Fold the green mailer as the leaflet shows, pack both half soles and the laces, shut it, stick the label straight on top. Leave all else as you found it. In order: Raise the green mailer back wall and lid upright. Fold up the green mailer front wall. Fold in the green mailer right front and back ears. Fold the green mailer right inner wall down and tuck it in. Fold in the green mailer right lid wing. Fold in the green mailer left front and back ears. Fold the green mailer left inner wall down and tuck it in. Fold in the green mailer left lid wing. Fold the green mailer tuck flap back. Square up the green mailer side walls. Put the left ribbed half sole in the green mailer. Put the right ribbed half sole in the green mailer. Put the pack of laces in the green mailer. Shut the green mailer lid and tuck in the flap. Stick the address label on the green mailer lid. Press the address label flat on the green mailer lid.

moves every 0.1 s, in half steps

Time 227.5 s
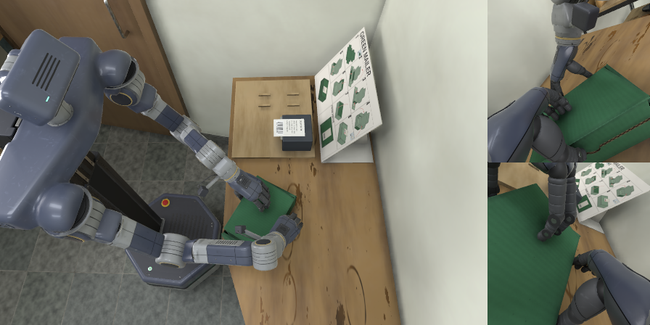C563 R509780323503600504554495584096t515487623i521606624m504607625r487607621l472603603e425756304 L486768345510599494415512551068t515497624i521415625m504413625r488419622l472417609e425764418

L487516508512500519500i500489500m500492501r500487500l500490499
L485522508508500513500i500494500m500492501
L485526508t500501500m500495501l500496498
L489520505t500499500i500501500
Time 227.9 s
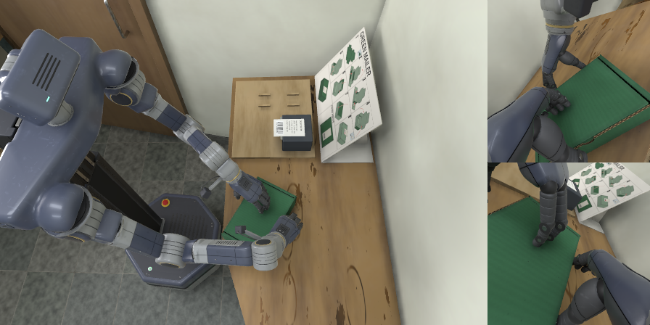C563 R509780323503600504554495584096t515487623i521606624m504607625r487607621l472603603e425756304 L483772347501600499414502551082t515501624i521406625m504403625r488406622l472407608e426764417

L492506503
L487486508m500502501
L477464513m500504501
L475452513m500504500
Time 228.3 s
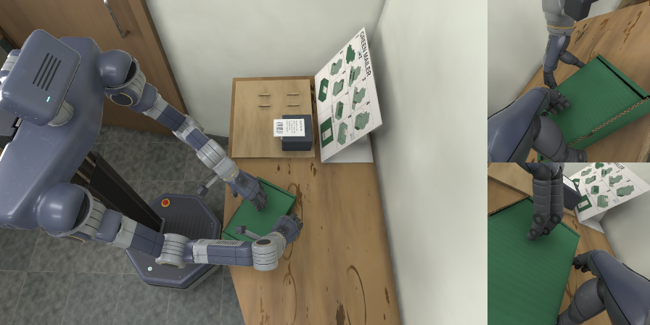C563 R509780323503600504554495584096t515487623i521606624m504607625r487607621l472603603e425756304 L480768348501600499414501551080t515500624i521406625m504404626r488406622l473408608e426763417

L479458513
L489474507
hold
hold
